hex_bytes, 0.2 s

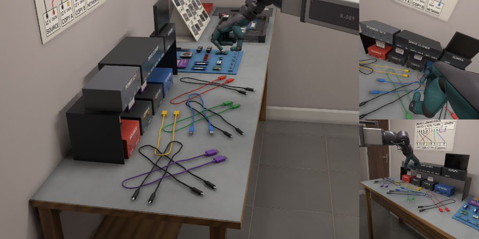R 138 554 1572, -10 94 -31, -92 3 39, 11, tips 18 27 104, 18 69 105, 6 37 87, -9 31 78, -19 32 70. Base. Camera 777, -2 46 89, 100 4 0

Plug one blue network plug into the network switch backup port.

90D885A1581385F80EE1E800800800800800800800800800800800800800800800800800800
